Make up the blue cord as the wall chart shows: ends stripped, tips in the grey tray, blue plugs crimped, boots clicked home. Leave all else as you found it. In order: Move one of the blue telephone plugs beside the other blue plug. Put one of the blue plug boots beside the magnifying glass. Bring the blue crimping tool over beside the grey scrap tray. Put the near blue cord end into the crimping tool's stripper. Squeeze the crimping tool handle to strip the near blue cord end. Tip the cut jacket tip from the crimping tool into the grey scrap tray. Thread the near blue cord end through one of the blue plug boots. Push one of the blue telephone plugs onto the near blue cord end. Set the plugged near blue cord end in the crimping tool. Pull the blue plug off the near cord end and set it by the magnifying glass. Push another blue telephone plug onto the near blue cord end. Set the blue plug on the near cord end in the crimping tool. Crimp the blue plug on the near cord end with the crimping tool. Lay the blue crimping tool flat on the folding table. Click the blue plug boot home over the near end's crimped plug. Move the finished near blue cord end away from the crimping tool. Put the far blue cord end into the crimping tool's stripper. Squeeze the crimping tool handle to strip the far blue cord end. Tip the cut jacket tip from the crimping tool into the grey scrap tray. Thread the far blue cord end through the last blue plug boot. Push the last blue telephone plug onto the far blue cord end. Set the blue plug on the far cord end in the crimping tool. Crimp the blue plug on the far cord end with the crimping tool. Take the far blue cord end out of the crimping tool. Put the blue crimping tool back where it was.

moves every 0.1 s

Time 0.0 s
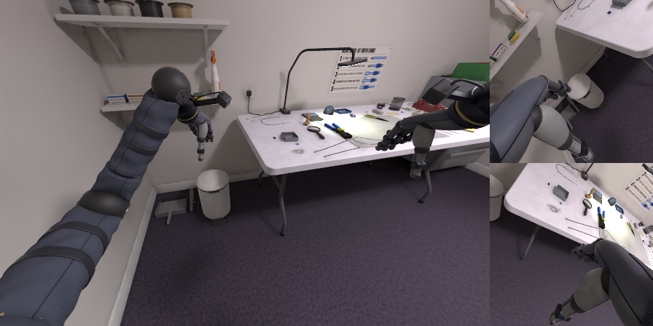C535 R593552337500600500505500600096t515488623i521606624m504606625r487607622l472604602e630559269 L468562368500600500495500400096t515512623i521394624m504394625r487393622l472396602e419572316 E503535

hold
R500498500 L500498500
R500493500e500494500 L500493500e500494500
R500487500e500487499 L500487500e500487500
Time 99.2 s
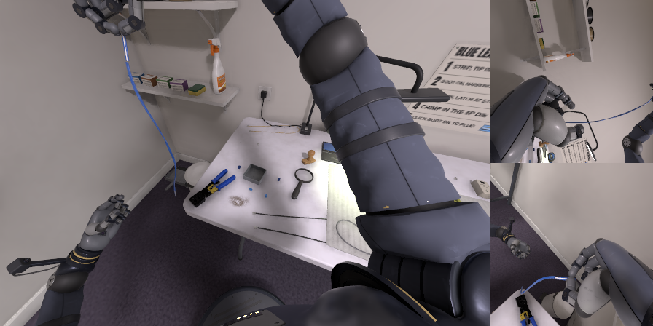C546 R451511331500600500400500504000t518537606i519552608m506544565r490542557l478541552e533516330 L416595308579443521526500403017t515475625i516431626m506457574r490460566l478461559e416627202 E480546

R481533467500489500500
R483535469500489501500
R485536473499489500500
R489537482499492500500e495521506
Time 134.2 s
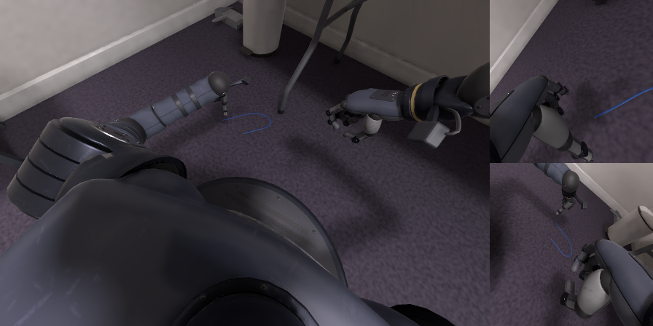C566 R558583312500600500437500577006t518532606i518562608m506543574r490540566l478539559e627561242 L474642391500600500533500406071t515512623i515397625m507456574r490460566l479461560e414599322 E531566

hold
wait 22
B500500503
B500500513
B500500530
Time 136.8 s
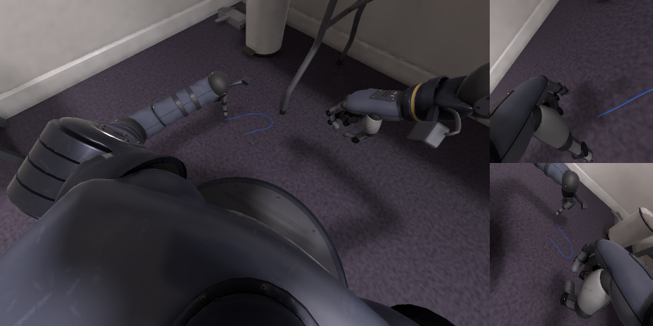C566 R558583312500600500437500577006t518532606i518562608m506543574r490540566l478539559e628561240 L473642391500600500533500406071t515512623i515397625m507456574r490460566l479461560e415599323 E531566

R499500500 L499500500 B500500546
L498500500 B500500558
R499500500 B500500565
B500500567
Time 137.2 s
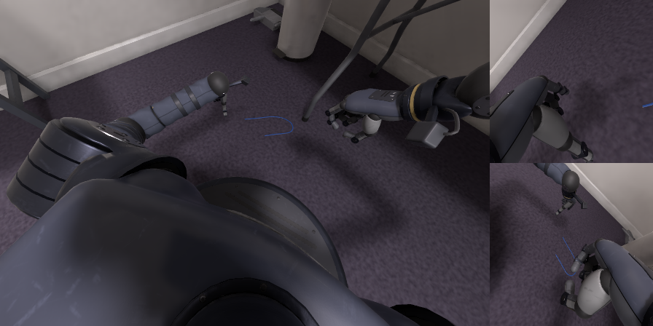C566 R558583312500600500437500577006t518532606i518562608m506543574r490540566l478539559e628561238 L473642391500600500533500406071t515512623i515397625m507456574r490460566l479461560e416599324 E531566

B500500563
B500500555
B500500542
B500500526
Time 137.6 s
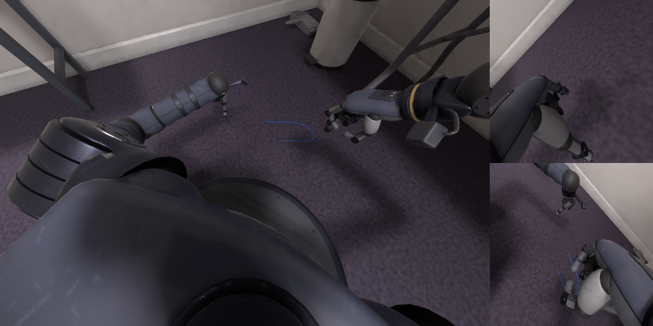C566 R558583312500600500437500577006t518532606i518562608m506543574r490540566l478539559e627561241 L473642391500600500533500406071t515512623i515397625m507456574r490460566l479461560e415599322 E531566

R501500500 L501500500
L502500500
hold
hold
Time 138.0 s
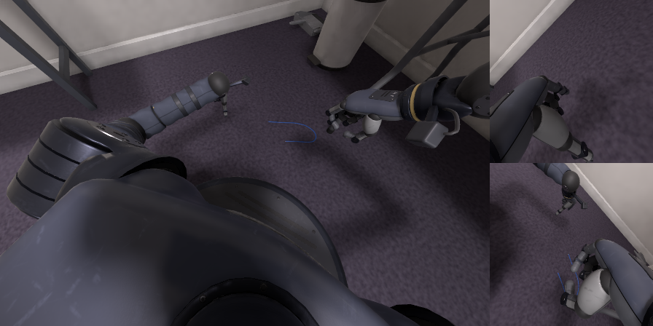C566 R558583312500600500437500577006t518532606i518562608m506543574r490540566l478539559e627561242 L474642391500600500533500406071t515512623i515397625m507456574r490460566l479461560e414600322 E531566

hold
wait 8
L499500500
hold
hold
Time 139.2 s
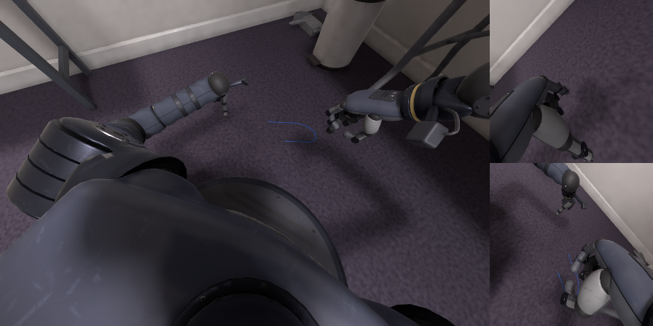C566 R558583312500600500437500577006t518532606i518562608m506543574r490540566l478539559e627561242 L473642391500600500533500406071t515512623i515397625m507456574r490460566l479461560e414599322 E531566

R499511509500507500500
R499523518500514500500 L501500500
R499529521500516500500 L501500500
R499527521500516500500
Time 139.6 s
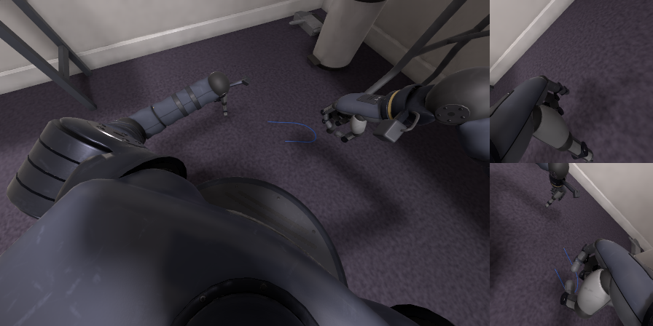C566 R558591318500600500450500587006t518532606i518562608m506543574r490540566l478539559e625565245 L474642391500600500533500406071t515512623i515397625m507456574r490460566l479461560e414600322 E531566

R499527522500516500500
R499528522501516500500
R499528521501516500500
R499527521501516500500
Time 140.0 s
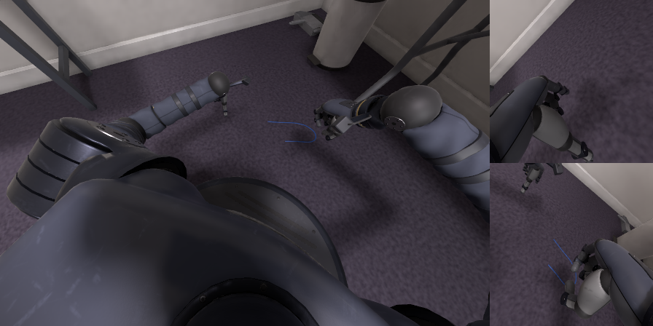C566 R557603328500600500472500596006t518532606i518562608m506543574r490540566l478539559e621572250 L474642391500600500533500406071t515512623i515397625m507456574r490460566l479461560e414600322 E531566

R499527521500516500500
R499527521500516500500
R499528521500516499500
R499529520501515499500
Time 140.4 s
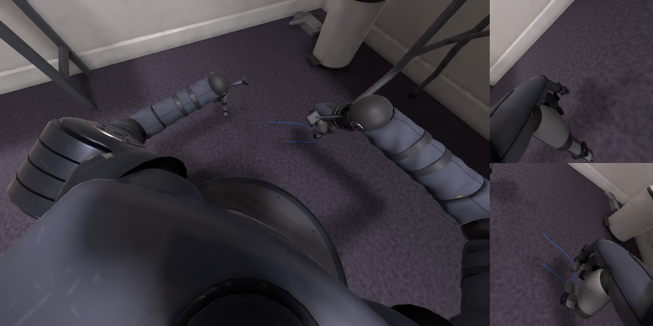C566 R557615337500600499496501600006t518532606i518562608m506543574r490540566l478539559e614579256 L474642391500600500533500406071t515512623i515397625m507456574r490460566l479461560e414600322 E531566

R499532521501510500500e485514511
R499537522e486512509
R499539522
R499539521
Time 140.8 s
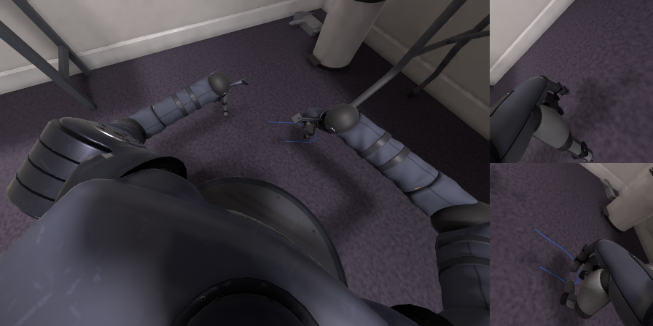C566 R556631347499600500505501600006t518532606i518562608m506543574r490540566l478539559e608585260 L474642391500600500533500406071t515512623i515397625m507456574r490460566l479461560e414600322 E531566

R499539520
R499539520
R499539521
R499539521
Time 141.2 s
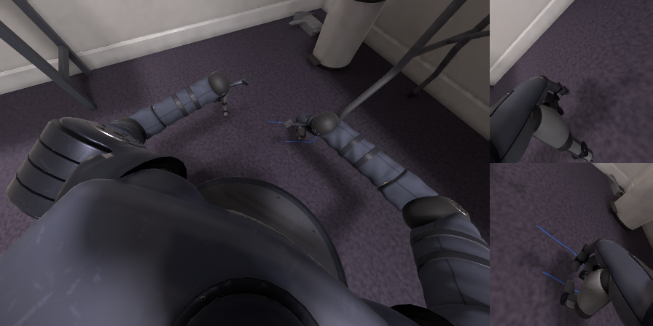C566 R556648356499600499505501600006t518532606i518562608m506543574r490540566l478539559e599592264 L474642391500600500533500406071t515512623i515397625m507456574r490460566l479461560e414600322 E531566

R499539521e476509513
R499536520e476507514
R499522512
R500508504
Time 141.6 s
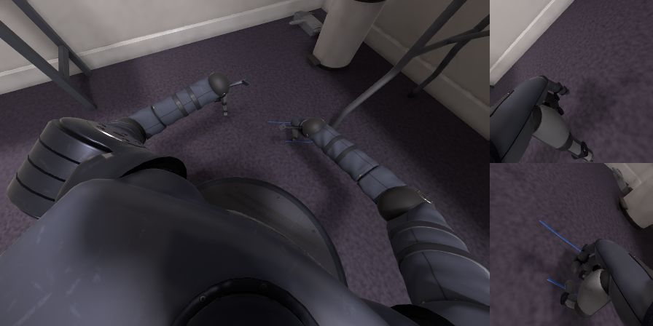C566 R555663363499600499505501600006t518532606i518562608m506543574r490540566l478539559e590595269 L474642391500600500533500406071t515512623i515397625m507456574r490460566l479461560e414600322 E531566

R501500501
hold
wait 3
R499499501
hold
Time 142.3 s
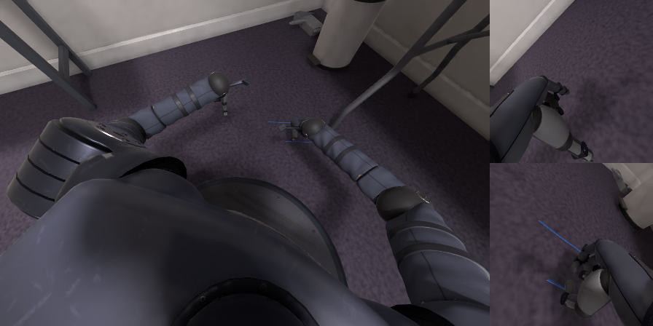C566 R555663364500600500505500600006t518532606i518562608m506543574r490540566l478539559e590595269 L474642391500600500533500406071t515512623i515397625m507456574r490460566l479461560e414600322 E531566

hold
hold
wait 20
R500512500500499500500
R499524501500497500500
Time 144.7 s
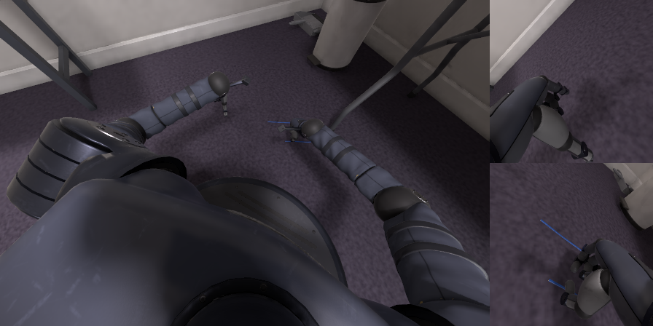C566 R555666364499600500504500600006t518532606i518562608m506543574r490540566l478539559e589595269 L474642391500600500533500406071t515512623i515397625m507456574r490460566l479461560e414600322 E531566

R498529501500497500500
R499526501500497499500
R499519501
R500511501
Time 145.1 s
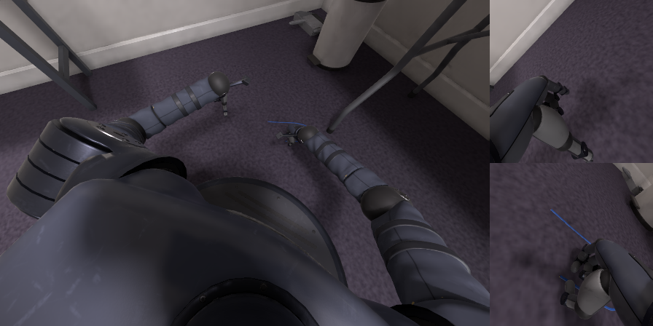C566 R555676365500600500500500600006t518532606i518562608m506543574r490540566l478539559e583598271 L474642391500600500533500406071t515512623i515397625m507456574r490460566l479461560e414600322 E531566

R500509500
R500508500
R500505500
R500501500
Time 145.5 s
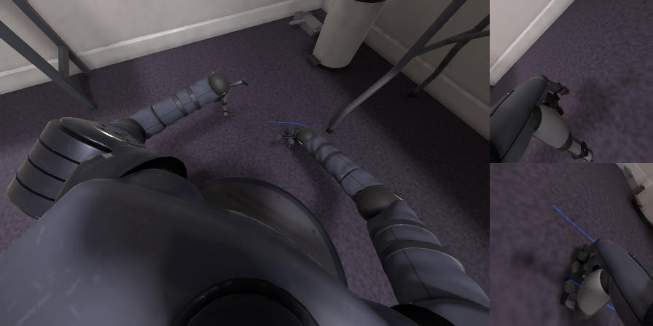C566 R555679365500600500500500600006t518532606i518562608m506543574r490540566l478539559e581599271 L474642391500600500533500406071t515512623i515397625m507456574r490460566l479461560e414600322 E531566

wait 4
R500500500
R500501500
hold
R500501500
hold
hold
Ri499500500
hold
hold
Rt500501500i500499500
Rt500505500i501495500
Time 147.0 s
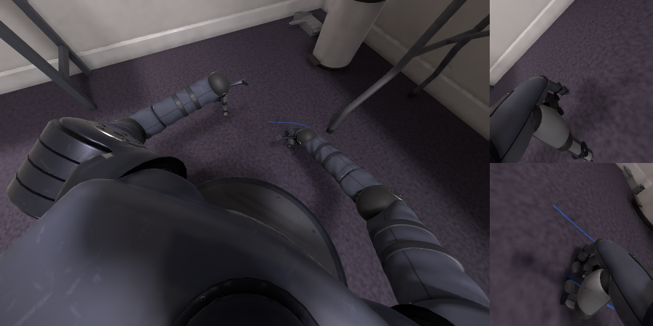C566 R555679365500600500500500600005t518532606i518562608m507543574r490540566l478539559e581599271 L474642391500600500533500406071t515512623i515397625m507456574r490460566l479461560e414600322 E531566

hold
Ri501495500
Ri500495500
Rt500501500i500495500
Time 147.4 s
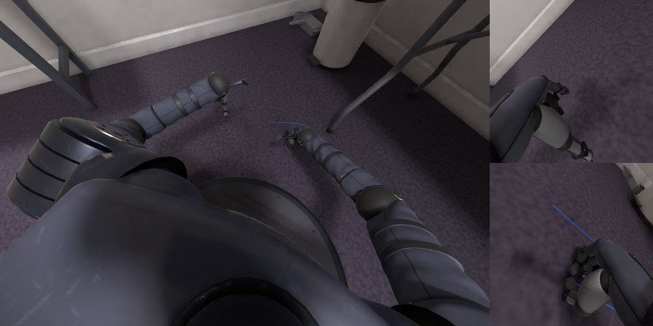C566 R555679365500600500500500600000t518537606i519557608m507543574r490540566l478539559e581599271 L474642391500600500533500406071t515512623i515397625m507456574r490460566l479461560e414600322 E531566

Rt500501500i500495500
Rt500502500i501496500
Rt500503500
R500502499t500499500i500499500
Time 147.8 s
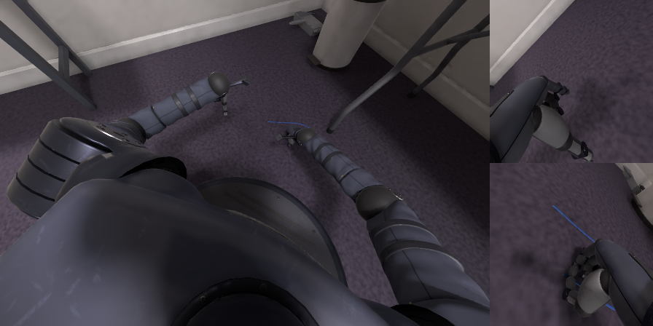C566 R555679365500600500500500600000t518538607i519553608m507543574r490540566l478539559e581599271 L474642391500600500533500406071t515512623i515397625m507456574r490460566l479461560e414600322 E531566

Rt500502498i500497498m500500499r500500499
Rt500504497i500495497m500500497r500500497l501501497
R500501499
Ri501495498m500500497r500500497
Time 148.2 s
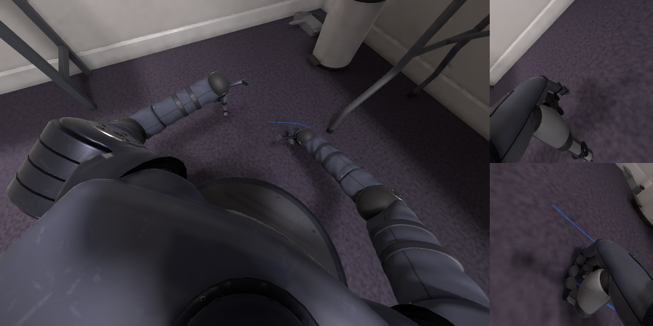C566 R555679365500600500500500600000t517537606i519553608m507543572r490540563l479540557e581599271 L474642391500600500533500406071t515512623i515397625m507456574r490460566l479461560e414600322 E531566

Rm500500497r500500497l501501498
R500501500m500500497l501500498
Rm500500497r500500497l500500498
hold
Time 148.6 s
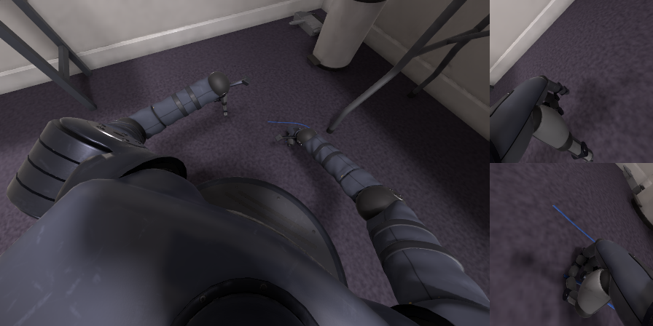C566 R555679365500600500500500600000t517537606i519553608m507544568r490540560l479540554e581599271 L474642391500600500533500406071t515512623i515397625m507456574r490460566l479461560e414600322 E531566

Rm500500497r500501497l500500498
hold
R500500500m500500497r500501498l500501498
R500498500
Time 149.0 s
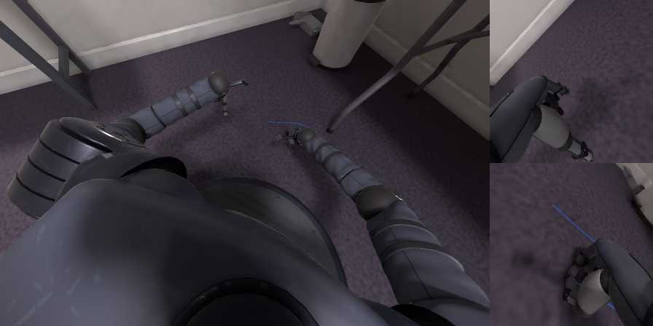C566 R555679365500600500500500600000t517537606i519553608m507544564r490541557l478541552e581599271 L474642391500600500533500406071t515512623i515397625m507456574r490460566l479461560e414600322 E531566

R499495500
R499491500m500501499r500501499l500501499
R500490500
R500488501
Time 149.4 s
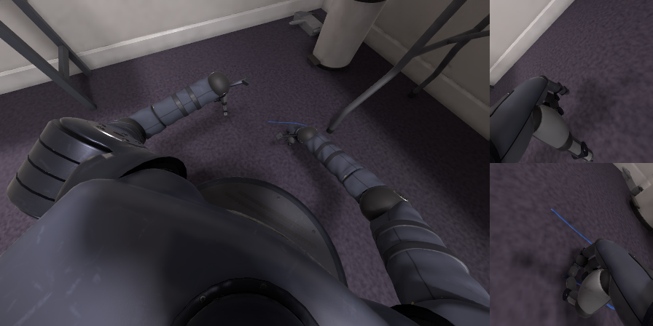C566 R555675364500600500500500600000t517537606i519552608m507545563r490542556l478542551e582599270 L474642391500600500533500406071t515512623i515397625m507456574r490460566l479461560e414600322 E531566

R500486501
R500489500
hold
hold
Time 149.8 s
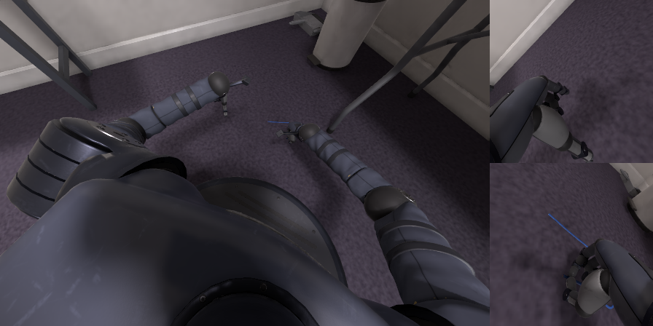C566 R555672365500600500500500600000t517537606i519552608m507545563r490542556l478542551e585598270 L474642391500600500533500406071t515512623i515397625m507456574r490460566l479461560e414600322 E531566

hold
hold
hold
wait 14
Rt502505498r499501499
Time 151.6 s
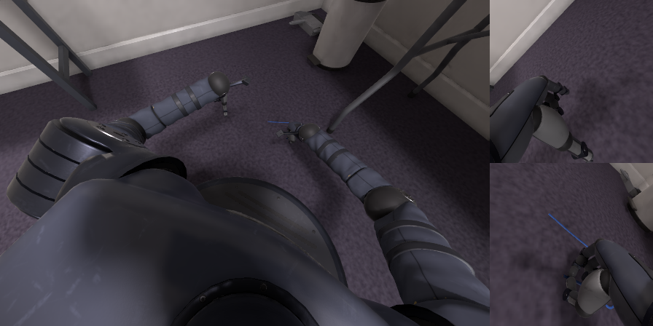C566 R555672365500600500500500600000t517537606i519552608m507545563r490542556l478542551e584598270 L474642391500600500533500406071t515512623i515397625m507456574r490460566l479461560e414600322 E531566

hold
hold
hold
R502488500 L503491496500507500500t500495501i500502500
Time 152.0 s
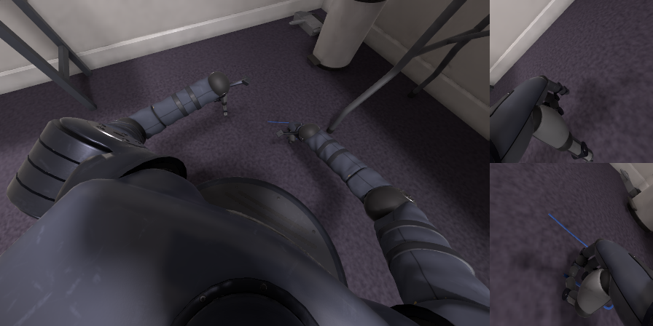C566 R554671364500600500500500600000t518537607i519552608m507545563r489543556l478542551e584598270 L474642391500600500532500405071t515512623i515397625m507456574r490460566l479461560e414600322 E531566

R504476500 L507481492500515500500t500486502i500510501
R506470500 L508477491500517500500t500484501i500512500
R505471500 L508478491500517500500t500488500i500509499
R505471500e515487500 L509478492500517500500t500490499i500509499
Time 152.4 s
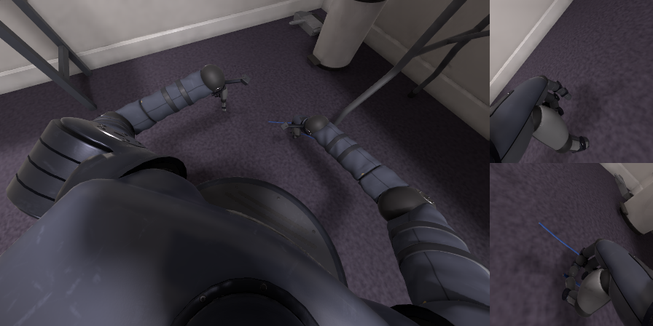C566 R557658365500600500500500600000t518537607i519552608m507545563r489543556l478542551e590594269 L477632387500600500507500400046t515495624i515411625m507456574r490460566l479461560e409594322 E531566

R504471500e514486501 L509478492500517500500t500488500i500513500
R504472499 L508478491500518500500t500487500i500513500
R503472499 L508478491500518500500t500489500i500512500
R502473498500499501500 L508479491500517499500t500491500i500505500
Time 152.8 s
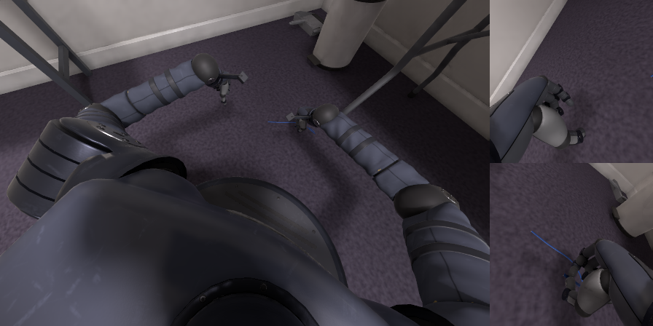C566 R558646364500600500500500600000t518537607i519552608m507545563r489543556l478542551e596589269 L481623383500600501480501402024t515480624i515427625m507456574r490460566l479461560e404588324 E531566

R499474497500498501500 L508479491499517499500t500499500i500504500
R496475496500496500500 L508478491499517500500t500498500i500504500
R493476494500493500500 L507479491500516499500i500501500
R491478492499491500500 L506481491499514494500t500493499i500505499m500500499r500499499l500499499
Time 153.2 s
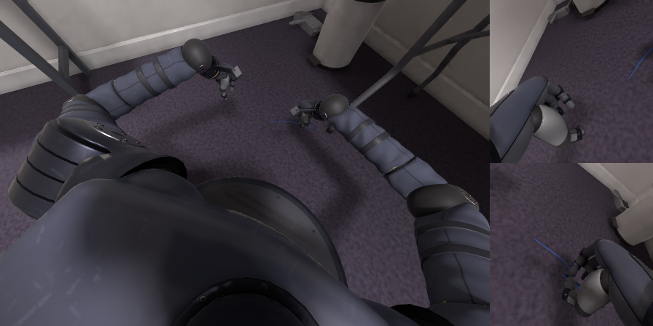C566 R556636362500600500492500600000t518537607i519552608m507545563r489543556l478542551e600585269 L484614379501600500456501410019t515477624i516430625m507456574r490460566l479461560e401582325 E531566

R490478491499491500500 L504484490497511489500t500498500i500501500m499500500r500499500
R488478491500491500500e508488501 L503484490496510486500t500494499i500506499m500500499r500500499
R488478491500491500500 L502485490496509485500t500499500i499500500m500500501r500500501l501500501e478475488
R488479491500492500500 L502485490496509485500t500502500i499498500
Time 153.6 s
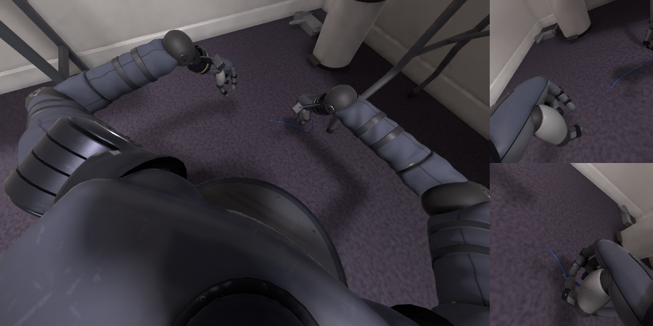C566 R551626358500600500479500598000t518537607i519552608m507545563r489543556l478542551e603581269 L486607374521597493444506417013t515473624i515433625m506457574r490460566l479461559e393573321 E531566

R489479491500492500500 L503485489496509485500
R489479491499491500500 L503485490496509485500i500499501
R488478491499491501500 L503485490497509486500
R488478491500491501500 L504485490497509486500
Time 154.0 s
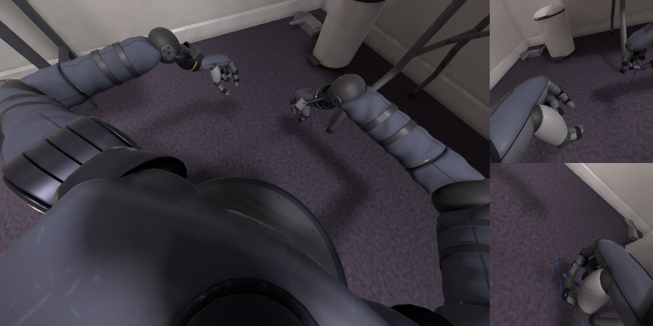C566 R546617354500600500466500594000t518537607i519552608m507545563r489543556l478542551e605577269 L489600369540590484435516425017t515476624i515431626m506456575r490459566l479461560e386565316 E531566

R489479491500492500500 L504486490496510486500
R489478491500492500500 L503486490496510486500
R488478490500491500500 L503486490496509486500
R488478491500491500500 L503486490496509485500
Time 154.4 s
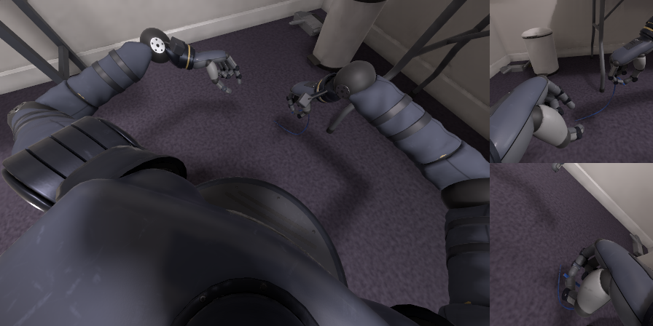C566 R541607350500600500454500589000t518537607i519552608m507545563r489543556l478542551e606573270 L491593365555579473430526434017t515476624i515431626m506456575r490459566l479461560e387574312 E531566

R488478491499492500500 L504485490497510485500
R489479491499492500500 L504486490497510486500
R488479491500491501500 L505487491495509486500
R488479491500491501500 L505491493491506488500
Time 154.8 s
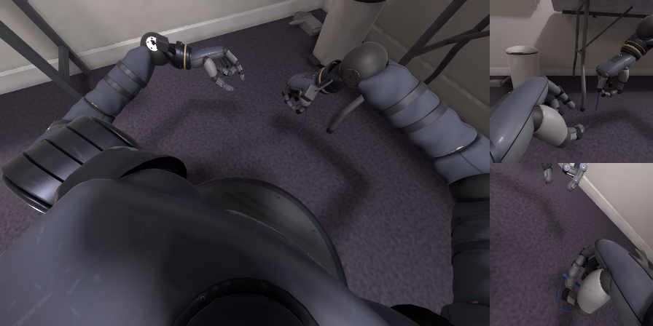C566 R536598346499600500443500582000t518537607i519552608m507545563r489543556l478542551e606569272 L493587360566563460428538441017t515476624i515431626m506456575r490459566l479461560e392587309 E531566

R488478491500491500500 L506494496487503490500
R488478490500491500500e499486506 L506496497484502490500e508510501
R489478490499492500500 L506497498483502491500e508511500
R489478491499492500500 L506496498484501491500e509513499
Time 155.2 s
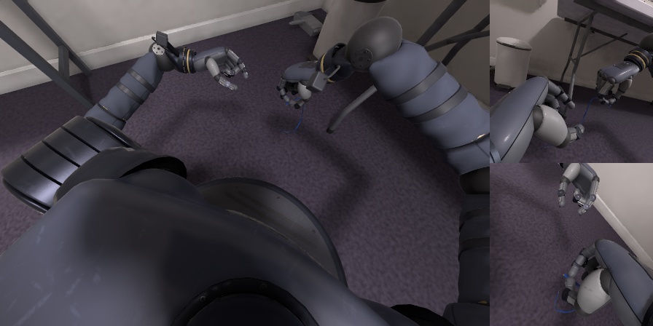C566 R531588341500600500433500574000t518537607i519552608m507545563r489543556l478542551e606563274 L496584358572542445432533435017t515476624i515431626m506456575r490459566l479461560e396592310 E531566

R489478492500491500500 L507497497484501491500e510514498
R489479492500491500500 L507497497484501491500e510514497
R490478492500492501500 L507497496484502490500e510513496
R494481495t500506497 L507497496484502490500e510513495
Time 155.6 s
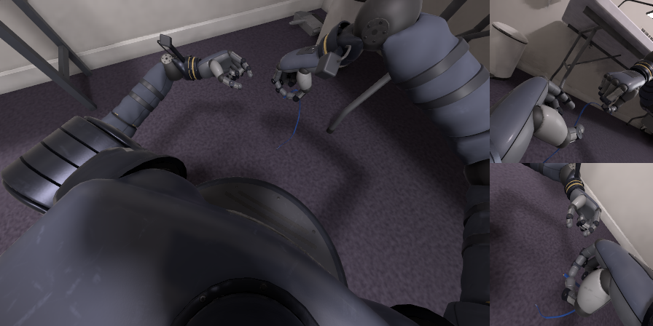C566 R526579338499600500424500566000t518537607i519552608m507545563r489543556l478542551e604559277 L499582356575517436434526429017t515476624i515431626m506456575r490459566l479461560e400598309 E531566

R497484498500499500500 L507497497484501491500
R499485499 L507497497485501491500
R500485499 L507497496485502491500
R500485500 L508497496484502491500
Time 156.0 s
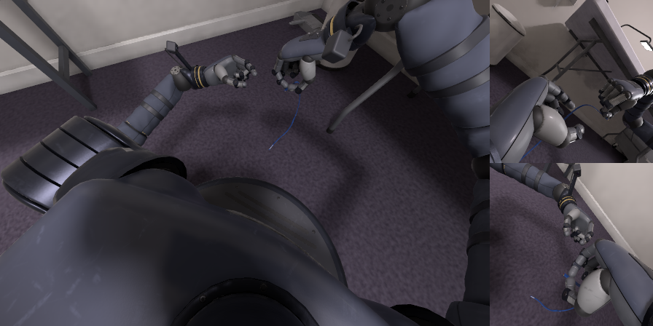C566 R526572338500600500424500565000t518537607i519552608m507545563r489543556l478542551e603555278 L502579355574491433435518426017t515476624i515431626m506456575r490459566l479461560e405604306 E531566

R499485500 L508497496484501491500
R500485500 L507498495484501491500e517520486
R500485500 L507497495484502491500e519521484
R500485500 L508497495484502490500e519519485
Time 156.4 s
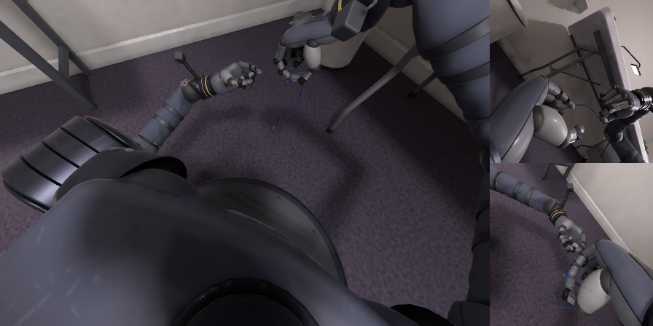C566 R526566338500600500424500565000t518537607i519552608m507545563r489543556l478542551e603551279 L505577353570465437436509424017t515476624i515431626m506456575r490459566l479461560e412612301 E531566

R500484500 L508496495485501490500e522520482
R500484500 L508497495485501491500e520518482
R500486500 L507497495485502492500
R500492500 L505498497490501495500
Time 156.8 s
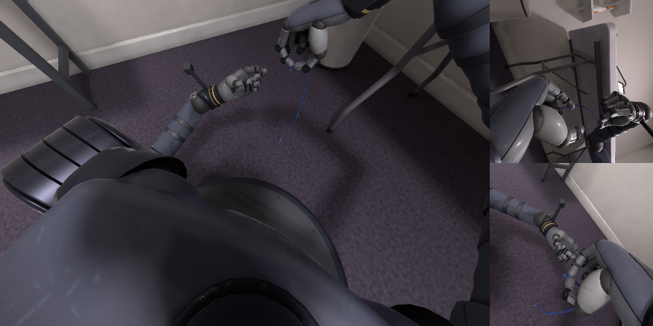C566 R526559338500600500424500565000t518537607i519552608m507545563r489543556l478542551e602547280 L508575351562444446435500424017t515476624i515431626m506456575r490459566l479461560e420619293 E531566

R500497500 L502499499497500498500
hold
hold
hold
